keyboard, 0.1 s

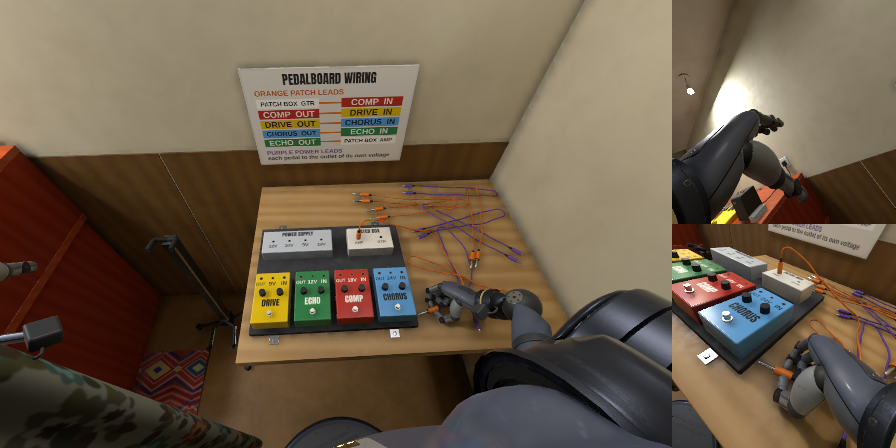R 254 752 317, -42 89 -17, -38 -1 93, 2, tips 18 34 106, 18 58 107, 7 44 64, -10 43 56, -22 42 51. L -448 312 244, -34 50 80, 20 87 -46, 96, tips 15 12 123, 21 -106 124, 4 -106 125, -13 -107 122, -28 -104 102. Base. Head -23 51. Camera 748, 0 77 63, 100 0 0

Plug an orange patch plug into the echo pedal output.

R> d1 r9 x2 thumb 1 2 -2 index 0 -2 -2 middle 0 0 -1
